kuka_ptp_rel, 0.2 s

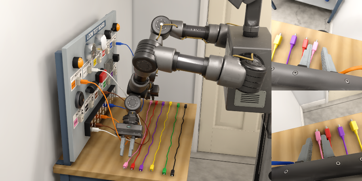R joints 101 -3 -146 93 -76 10 90, 500 -284 47, -2 -67 -74, -100 3 0, 24. L joints 101 -2 -147 92 -75 8 84, 519 296 48, 2 67 -74, 100 -3 0, 24. Torso joints 735. Base. Camera 255 1610 890, 16 -91 -39, -99 -17 0

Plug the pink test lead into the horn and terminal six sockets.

R: PTP_REL {A1 -0.77, A2 -0.22, A3 -0.20, A4 -0.79, A5 0.12, A6 -0.23, A7 -0.10}
L: PTP_REL {A1 -0.03, A2 -0.18, A3 0.01, A4 1.32, A5 0.31, A6 -1.47, A7 0.06}
